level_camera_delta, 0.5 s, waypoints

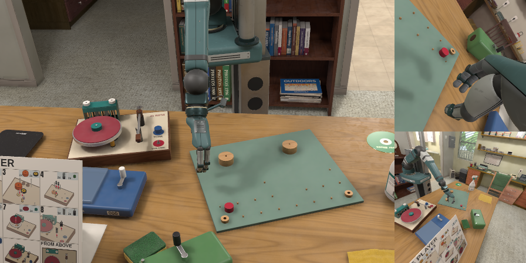R -45 840 1049, -14 99 -1, 10 0 -99, 34, tips 15 22 124, 24 71 125, 7 71 125. Base. Camera 924, -4 57 82, 100 6 0

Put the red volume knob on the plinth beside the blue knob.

R579524379498476508501t500500500i500500500m500500500 B500500500
